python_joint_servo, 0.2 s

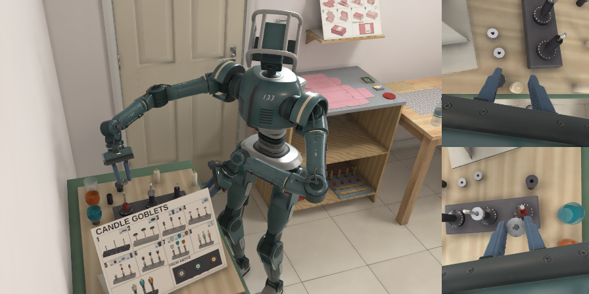R joints 80 35 -78 51 -75 74 -60, 637 -232 1029, 15 47 -87, 95 -32 0, 30. L joints 57 37 -76 121 -140 68 43, 437 25 987, 46 -40 -79, -65 -76 1, 45. Torso joints 485. Base. Camera 1420 933 2115, -63 -54 -56, -67 75 3
right.servo_j([1.389, 0.610, -1.355, 0.898, -1.316, 1.288, -1.039])
right.gripper.move(0.030)
left.servo_j([0.997, 0.642, -1.333, 2.117, -2.443, 1.187, 0.748])
left.gripper.move(0.045)
torso.move(0.485)
base.move(0.000, 0.000, 0.000)

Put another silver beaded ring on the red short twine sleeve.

right.servo_j([1.412, 0.566, -1.356, 0.826, -1.325, 1.287, -1.011])
right.gripper.move(0.021)
